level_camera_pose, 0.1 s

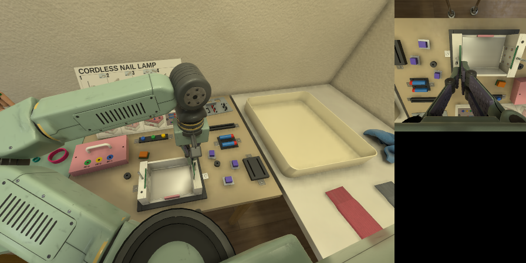R -18 408 259, -1 100 0, -98 -1 -18, 3. Base. Camera 545, 0 75 66, 100 0 0
R496602315499600500402499482003 B500500500

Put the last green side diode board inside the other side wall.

R496602314499600500402499482000
